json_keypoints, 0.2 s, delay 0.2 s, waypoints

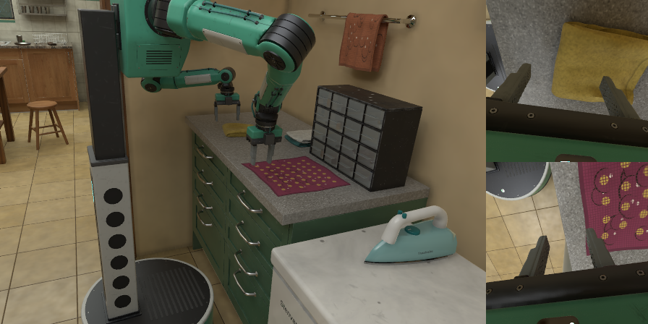R 345 -318 1011, 0 9 -100, 100 -4 -1, 51. L 468 274 989, 3 0 -100, 98 -20 3, 95. Base. Camera -233 -1357 1485, 41 83 -38, 91 -42 5
{"right": {"points": [345.1, -328.7, 1130.2, 309.6, -317.2, 1010.8, 380.1, -319.7, 1010.4]}, "left": {"points": [464.3, 274.8, 1108.6, 524.3, 262.8, 990.6, 412.2, 286.1, 986.7]}, "base": [0.0, 0.0, 0.000]}

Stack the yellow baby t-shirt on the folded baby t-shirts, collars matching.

{"right": {"points": [345.7, -330.3, 1129.8, 310.0, -316.9, 1010.7, 380.5, -320.0, 1010.1]}, "left": {"points": [464.3, 274.8, 1102.6, 524.3, 262.8, 984.6, 412.2, 286.1, 980.8]}, "base": [0.1, 0.1, 0.001]}
